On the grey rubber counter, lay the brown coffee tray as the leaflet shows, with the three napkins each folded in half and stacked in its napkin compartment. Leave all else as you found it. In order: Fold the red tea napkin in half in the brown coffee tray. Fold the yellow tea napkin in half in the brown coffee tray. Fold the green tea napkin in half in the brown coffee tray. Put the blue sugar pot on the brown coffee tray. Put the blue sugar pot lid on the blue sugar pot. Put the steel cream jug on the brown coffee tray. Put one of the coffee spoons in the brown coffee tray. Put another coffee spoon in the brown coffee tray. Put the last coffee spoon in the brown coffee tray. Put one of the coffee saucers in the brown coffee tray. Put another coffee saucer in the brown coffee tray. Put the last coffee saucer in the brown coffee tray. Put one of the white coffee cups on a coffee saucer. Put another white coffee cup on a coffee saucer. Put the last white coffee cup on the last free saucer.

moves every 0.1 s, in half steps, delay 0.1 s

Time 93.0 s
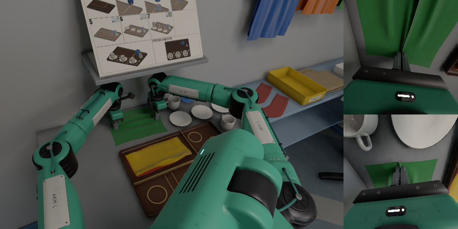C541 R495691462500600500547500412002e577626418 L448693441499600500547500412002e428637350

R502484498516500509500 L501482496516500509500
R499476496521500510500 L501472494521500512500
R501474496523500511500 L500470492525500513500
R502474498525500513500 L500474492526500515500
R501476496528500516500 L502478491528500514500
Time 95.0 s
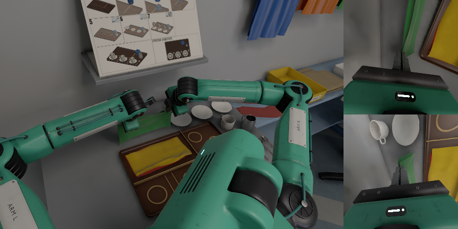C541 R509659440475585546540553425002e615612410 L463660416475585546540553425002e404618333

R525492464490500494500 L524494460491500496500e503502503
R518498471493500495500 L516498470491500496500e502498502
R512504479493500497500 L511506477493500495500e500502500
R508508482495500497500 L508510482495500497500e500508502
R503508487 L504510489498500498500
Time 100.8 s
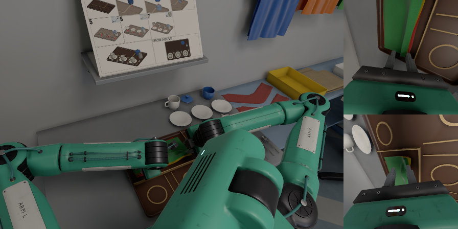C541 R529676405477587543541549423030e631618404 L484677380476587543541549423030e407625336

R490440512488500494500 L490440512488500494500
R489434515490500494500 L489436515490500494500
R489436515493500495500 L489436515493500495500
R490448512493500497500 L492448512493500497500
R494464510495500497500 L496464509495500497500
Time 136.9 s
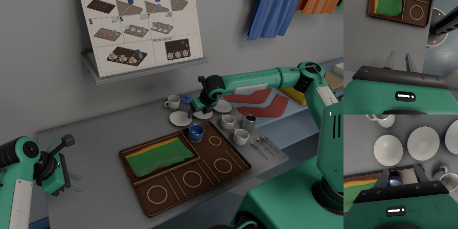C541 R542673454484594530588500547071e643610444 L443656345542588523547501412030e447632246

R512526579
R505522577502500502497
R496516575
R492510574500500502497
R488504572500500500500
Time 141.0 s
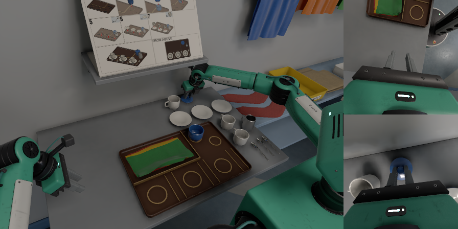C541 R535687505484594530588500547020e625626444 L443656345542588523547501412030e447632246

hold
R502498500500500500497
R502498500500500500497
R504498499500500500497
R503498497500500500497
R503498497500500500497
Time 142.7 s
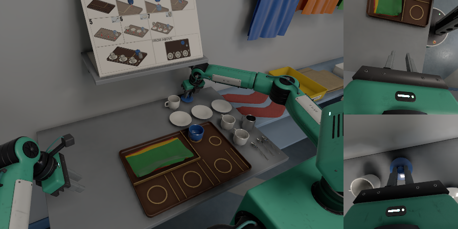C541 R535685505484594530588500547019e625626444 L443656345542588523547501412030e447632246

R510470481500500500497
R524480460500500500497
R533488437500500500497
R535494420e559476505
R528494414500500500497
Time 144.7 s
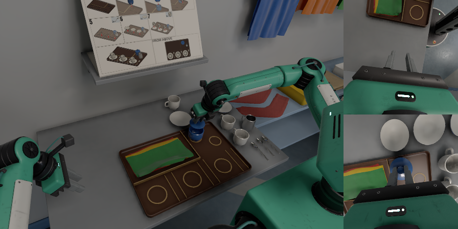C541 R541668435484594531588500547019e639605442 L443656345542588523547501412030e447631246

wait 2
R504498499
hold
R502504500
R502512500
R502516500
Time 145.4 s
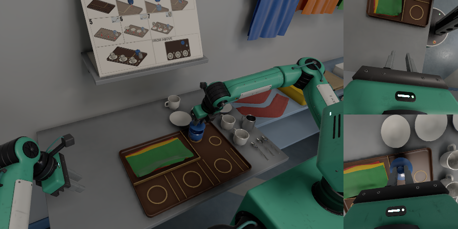C541 R541669433484594530588500547019e638605442 L443656345542588523547501412030e447631246

R504516499
R504514499
R502512500
R502508498
R502502498
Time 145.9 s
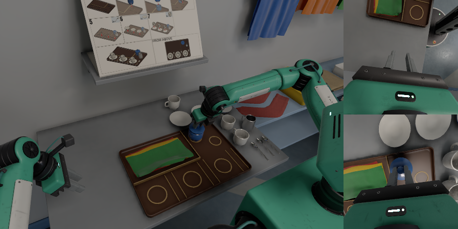C541 R541673433484594530588500547019e638607443 L443656345542588523547501412030e447631246

hold
hold
R502500500
R502504500
hold
hold
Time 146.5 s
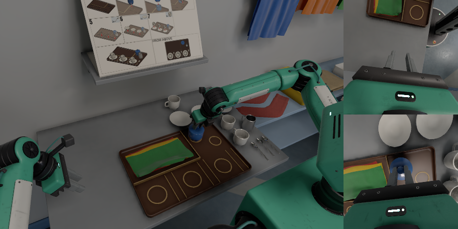C541 R541675433484594530588500547019e637608443 L443656345542588523547501412030e447631246

hold
R504500499
hold
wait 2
R502498500500500500510
R502498500500500500503
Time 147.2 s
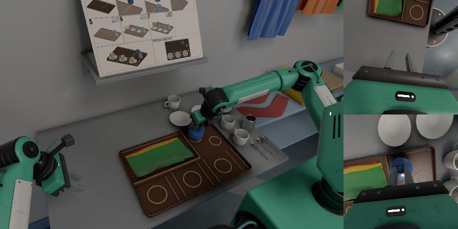C541 R541675433484594530588500547019e637608443 L443656345542588523547501412030e447631246

hold
R502500500500500500508
hold
hold
R502498498500500502508
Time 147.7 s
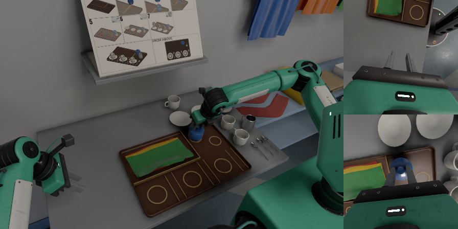C541 R541675433484594530588500547030e637608443 L443656345542588523547501412030e447631246

hold
R504498499500500500500
hold
hold
hold
R503486497500500500503
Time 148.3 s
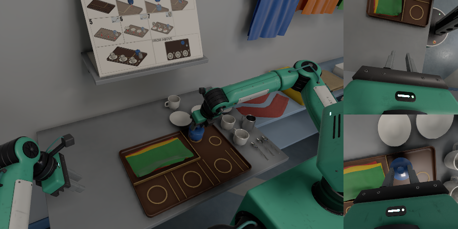C541 R541675433484594530588500547038e637608443 L443656345542588523547501412030e447631246

R503474495500500500507
R505464493
R508464492500500500507
R520472498496500499500
R534484505493500495508
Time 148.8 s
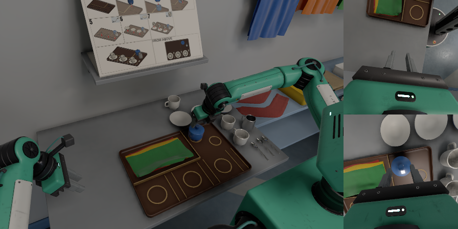C541 R542668432484594530588500547052e638605442 L443656345542588523547501412030e447631246

R556490514491500496500
R578492519488500494507e574502502
R598494525488500494500e590504498
R605494528490500494508e597508495
R602496526490500494500e594512491
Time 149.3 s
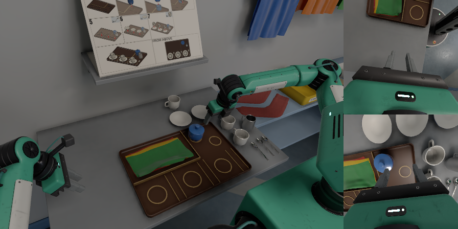C541 R561666436489597521588500547075e655605443 L443656345542588523547501412030e447632246

R598498525488500494500
R587500524488500494500
R581500523490500494500
R575502522490500494500
R573504525490502494504
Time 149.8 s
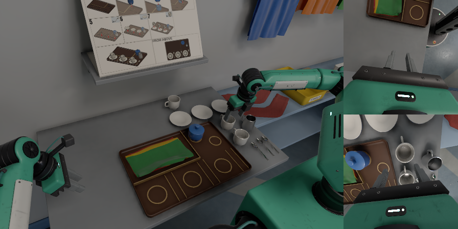C541 R584666443493599512588500547075e678609439 L443656345542588523547501412030e447631246

R571506525490502494500e553512482
R571506525490500494500e551510480
R569506525490500494500
R567508524491500496500
R552508521493500495500
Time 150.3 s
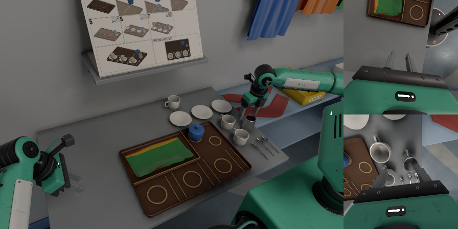C541 R602668450498600503588500547079e693613434 L443656345542588523547501412030e447631246

R536506514
R518502506
R508500500500500498500
R502498500
hold
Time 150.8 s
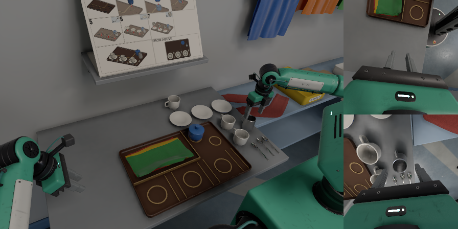C541 R608669452500600500588500547079e699616432 L443656345542588523547501412030e447631246

hold
R502508498500494502500
R499518496500488502496
R499530496500484500500
R500538498500484500497
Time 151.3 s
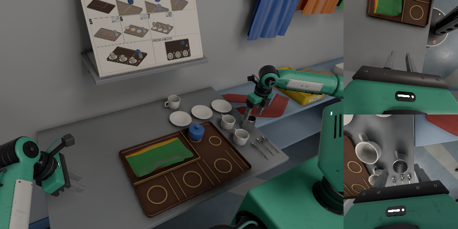C541 R608672452500600500586500552075e698617432 L443656345542588523547501412030e447631246

R502542498500490500500
R502540500500496500500e498506502
R502532500
R502520500
R502510498
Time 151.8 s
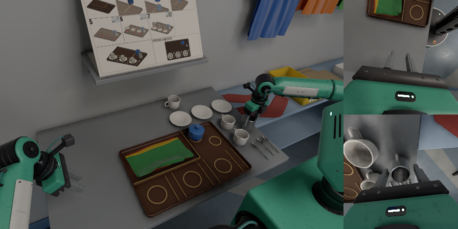C541 R607682452500600500582500557071e698619433 L443656345542588523547501412030e447632246

hold
hold
R502500500500500500497
R502500500500500500497
R502498500500500500497
hold
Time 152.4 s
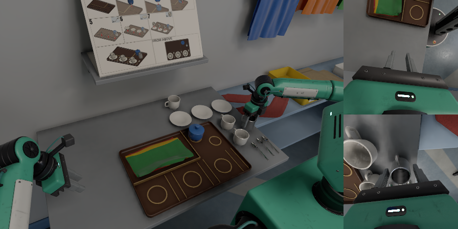C541 R607683452500600500582500557068e698620433 L443656345542588523547501412030e447631246

R502498498500500500497
hold
R502500500500500500497
hold
R502498500500500500497
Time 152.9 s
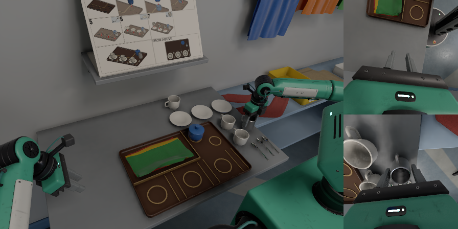C541 R607683452500600500582500557060e698620433 L443656345542588523547501412030e447631246

hold
R502498498500500502496
hold
hold
hold
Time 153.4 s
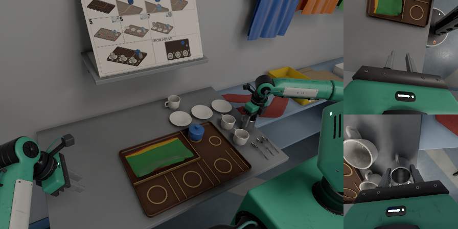C541 R607683452500600500582501557053e698620433 L443656345542588523547501412030e447631246

R502500500500500500496
hold
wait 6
R502486500
R502470500
R502454500
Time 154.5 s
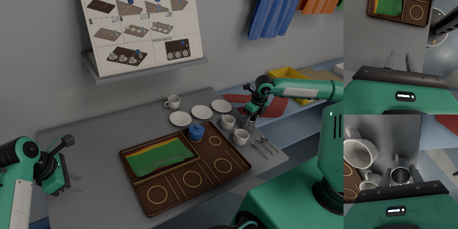C541 R607682452500600499582501557052e698620433 L443656345542588523547501412030e447632246

R500444498
R490436492
R478436484
R464458477500502500500
R453482472500504500500e457478518
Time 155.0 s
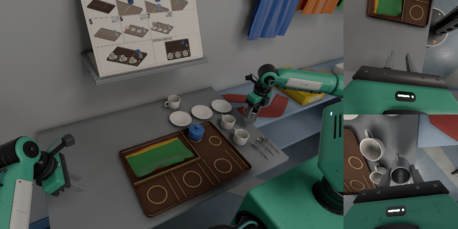C541 R605668451500600500582500557052e696615433 L443656345542588523547501412030e447631246

R441496464500506500500e444480523
R429498458500508500500e434480525
R422498454500508500500e424480525
R420498452500508500500e419484524
R420498454500506502500e418484520
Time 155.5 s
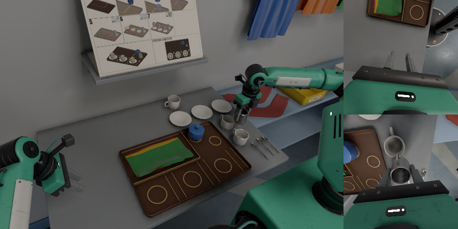C541 R589666441501600500585500552052e681610439 L443656345542588523547501412030e447631246

R425500457500506502500e420486516
R432500460500506502500e427488512
R441504464498506502500e434494509
R455516473
R469530480
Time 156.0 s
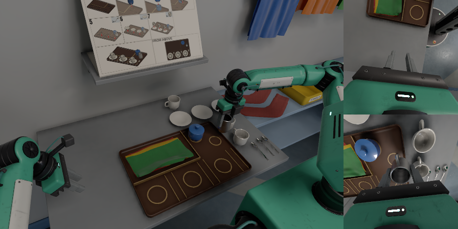C541 R569666431500600500588500547052e661606442 L443656345542588523547501412030e447631246

R483540489
R497542495
R504536499
R504524499
R502512500
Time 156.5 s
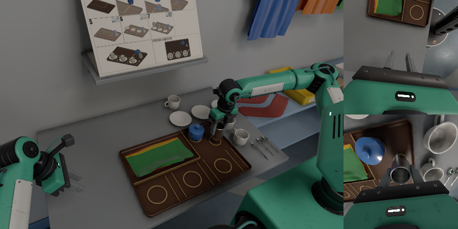C541 R564676428500600499588501547052e655610444 L443656345542588523547501412030e447632246

R502502500
hold
hold
R502504500
R502512500
R502518500
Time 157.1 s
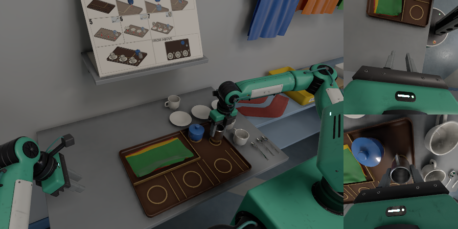C541 R564678428500600500588501547052e655611444 L443656345542588523547501412030e447632246

R504516499
R504510499
R502502500502500500500
hold
hold
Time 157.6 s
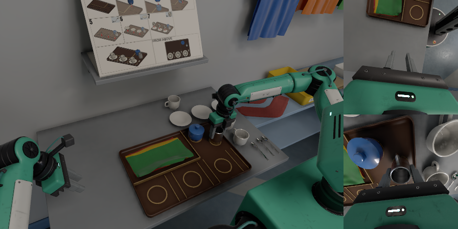C541 R564681428500600500588500547052e655613445 L443656345542588523547501412030e447631246

R504502499500500500510
hold
R504500499500500500508
hold
R502496500500500500506
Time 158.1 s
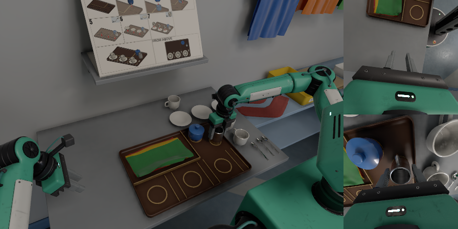C541 R564682428500600500588500547061e655613445 L443656345542588523547501412030e447632246

hold
hold
hold
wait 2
R502480498
R502460498
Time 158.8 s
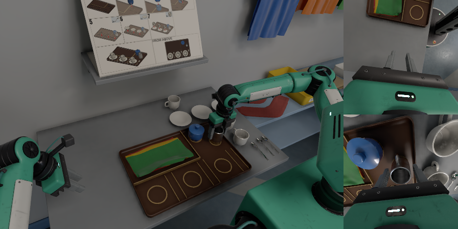C541 R564681428500600500588500547067e655613445 L443656345542588523547501412030e447632246

R502444500e503470493
R504440499500500500497e500468492
R504450499500500500497e501476494
R507470496500500500497
R527486484
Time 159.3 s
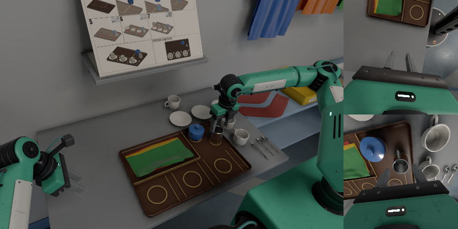C541 R565669428500600500588500547064e656607443 L443656345542588523547501412030e447631246

R552496466500500500497
R577498452
R595500448500500500497e583500486
R599502455e586504481
R595504468498500500497e591512478
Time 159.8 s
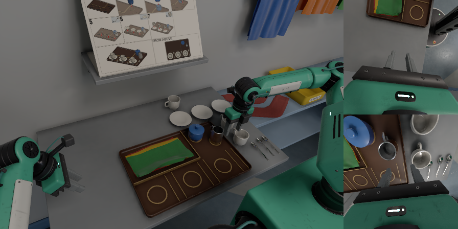C541 R579668419500600501588500547055e669606441 L443656345542588523547501412030e447631246

R597512484e598522472
R600522498500500498497
R595532503
R583540506500500498497
R561544505
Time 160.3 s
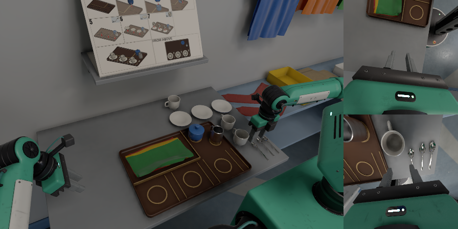C541 R604672416500600500588500547049e695612433 L443656345542588523547501412030e447631246

R538544506500500500497
R517538504
R507530503500500500497
R502516502
R502504500500500500497
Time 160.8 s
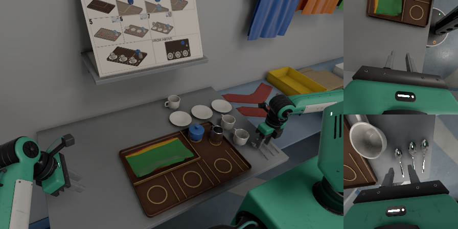C541 R613683417500600500588500547040e705620429 L443656345542588523547501412030e447632246

hold
R502498500500500500497
hold
R502498500500500500497
hold
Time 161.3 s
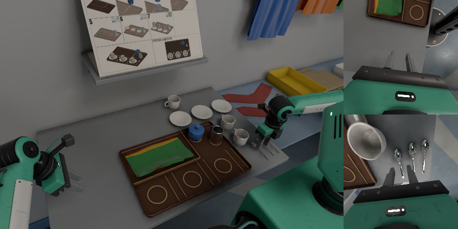C541 R613683417500600500588500547034e705621429 L443656345542588523547501412030e447632246

R502500498500500500497
hold
R502500500500500500497
R502504500
R504514499500500500497e498498500
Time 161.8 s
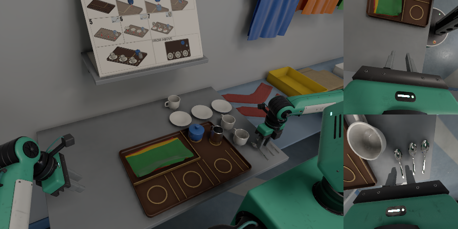C541 R613683417500600500588500547025e705621429 L443656345542588523547501412030e447632246

R503520497
R502522498502500500496
R502522498
R502522500
R502516500
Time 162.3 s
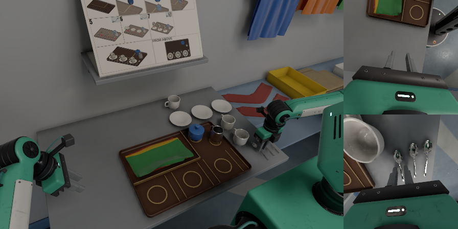C541 R613689417501600500588499547018e704621429 L443656345542588523547501412030e447632247

hold
hold
R502498498500500502497
R502498498500500502497
R502500500500500500497
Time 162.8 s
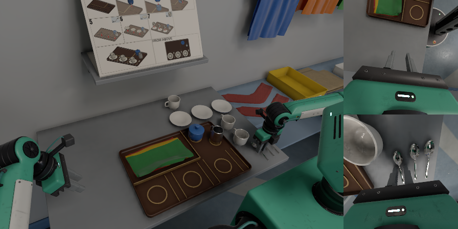C541 R613691417500600500588500547015e704622430 L443656345542588523547501412030e447632247

R502500500
R502500500500500500497
hold
R502498498500500500497
hold
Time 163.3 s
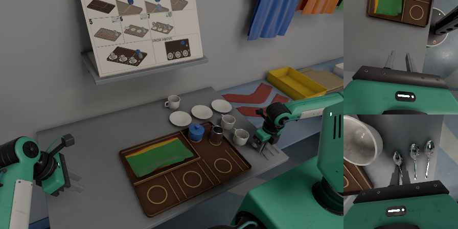C541 R613691417500600500588500547008e704623430 L443656345542588523547501412030e447632247

hold
hold
R502486498
R503470495
R504456491
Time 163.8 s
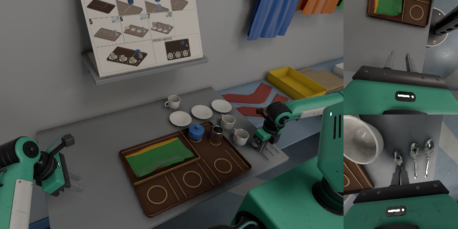C541 R613689416500600500588500547004e704622430 L443656345542588523547501412030e447632247

R501450485
R480448476
R458448466498500500500e446458526
R440464460e422454536
R434482460
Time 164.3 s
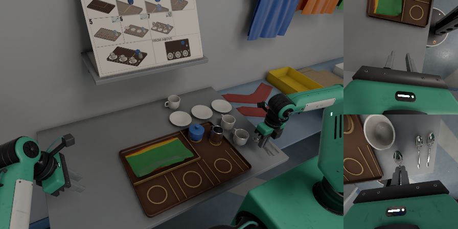C541 R607676411500600500588500547004e699616431 L443656345542588523547501412030e447632246

R428494461
R424498462
R419500461
R417502459e382480522
R416500462e387480515
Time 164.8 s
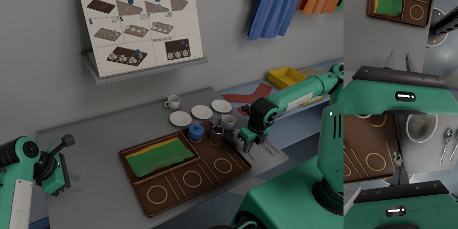C541 R587675401501600500588499547004e672609441 L443656345542588523547501412030e447632247

R413500460e385484509
R415500460e390492504
R418502461e392494495
R417502459
R413502458
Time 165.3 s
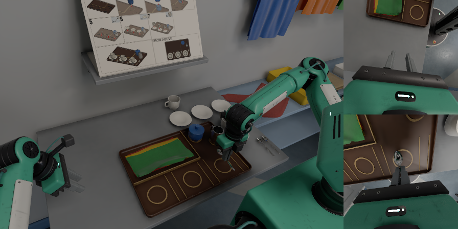C541 R564676391501600500588499547004e642604442 L443656345542588523547501412030e447632246

R410502457
R408502457e395500472
R410502457
R412504456
R419506459
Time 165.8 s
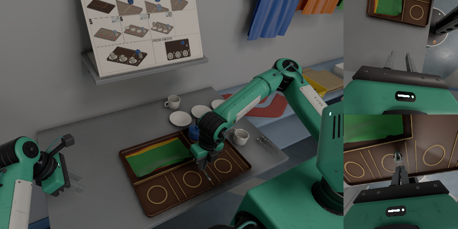C541 R540677379501600500588499547004e614604436 L443656345542588523547501412030e447632246

R426506463
R436508469
R447510473
R458516479
R467522483
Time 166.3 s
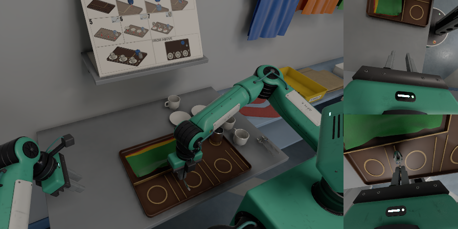C541 R522680371501600500588499547004e594608427 L443656345542588523547501412030e447632247

R479522488
R490516492e483506489
R497508497
hold
hold
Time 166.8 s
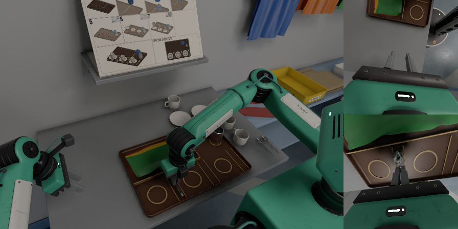C541 R517684368500600500588500547004e589610424 L443656345542588523547501412030e447631247

hold
R504504499
R504510499
R504514499
R504516501
R504516501
